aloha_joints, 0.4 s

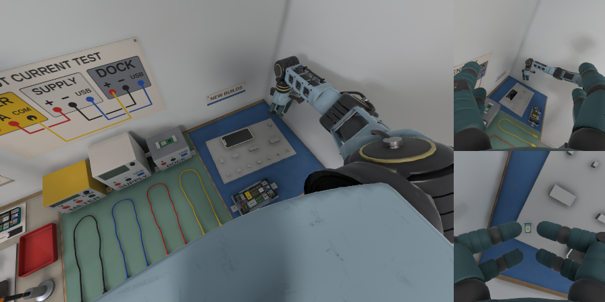R joints 41 47 -36 51 53 -89 -121, 476 -504 108, -16 -5 -99, -39 92 2, 14, tips 19 -15 109, 19 15 109, -19 15 109, -19 -15 109. L joints 42 52 18 94 -51 94 -99, 427 312 652, 25 -96 -7, -88 -26 40, 112, tips 19 66 131, 19 -66 131, -19 -66 131, -19 66 131. Torso joints 899. Base. Head -28 60. Camera 113 -32 720, 44 -24 -87, -48 -88 0
[0.732, 0.907, 0.321, 1.632, -0.889, 1.639, -1.726, 1.00, 0.019, 0.066, 0.131, 0.019, -0.066, 0.131, -0.019, -0.066, 0.131, -0.019, 0.066, 0.131, 0.718, 0.822, -0.634, 0.895, 0.932, -1.560, -2.112, 0.12, 0.019, -0.015, 0.109, 0.019, 0.015, 0.109, -0.019, 0.015, 0.109, -0.019, -0.015, 0.109, 0.899, 0.000, 0.000, 0.000, -0.497, 1.049]

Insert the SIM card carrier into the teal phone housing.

[0.733, 0.907, 0.320, 1.631, -0.889, 1.640, -1.727, 1.00, 0.019, 0.066, 0.131, 0.019, -0.066, 0.131, -0.019, -0.066, 0.131, -0.019, 0.066, 0.131, 0.734, 0.807, -0.648, 0.861, 0.911, -1.539, -2.148, 0.13, 0.019, -0.016, 0.109, 0.019, 0.016, 0.109, -0.019, 0.015, 0.109, -0.019, -0.015, 0.109, 0.899, 0.000, 0.000, 0.000, -0.496, 1.049]
